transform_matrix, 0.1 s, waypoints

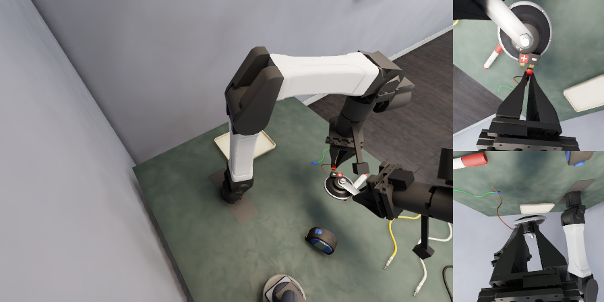R 264 62 987, -3 75 -66, -99 -11 -9, 19. L 293 158 982, 7 -7 -99, -62 78 -10, 8. Camera -119 61 1457, 33 50 -80, 83 -55 0
right matrix: 0.137 -0.990 -0.025 0.264 -0.655 -0.110 0.748 0.062 -0.743 -0.086 -0.664 0.987; gripper: 0.019
left matrix: -0.782 -0.619 0.073 0.293 -0.623 0.779 -0.074 0.158 -0.011 -0.104 -0.995 0.982; gripper: 0.008

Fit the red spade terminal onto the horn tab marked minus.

right matrix: 0.134 -0.990 -0.029 0.263 -0.657 -0.111 0.746 0.062 -0.742 -0.081 -0.665 0.986; gripper: 0.009
left matrix: -0.777 -0.624 0.081 0.294 -0.629 0.774 -0.077 0.158 -0.015 -0.110 -0.994 0.983; gripper: 0.000
